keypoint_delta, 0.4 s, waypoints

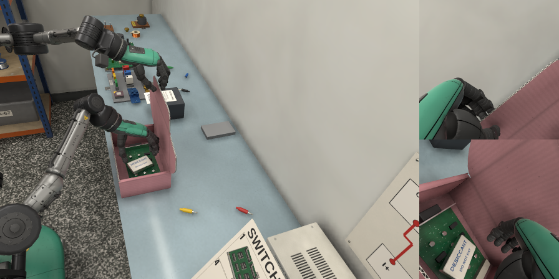R -149 661 642, 18 95 -24, 82 -1 58, 74, tips 16 3 124, 21 92 125, 4 93 125, -13 87 122, -28 88 109. L -102 469 734, 30 95 11, -92 31 -23, 10, tips 15 -35 124, 21 -61 125, 4 -59 125, -12 -59 121, -28 -59 109. Base. Camera 742, 7 67 74, 99 -11 0

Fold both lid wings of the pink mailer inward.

R527456393467512538484509540t499495500i500503500m500503500r500509500l500508497 L500500499509498502491504498t500494500i500506500m500508500r500508500l500507500 B500500500
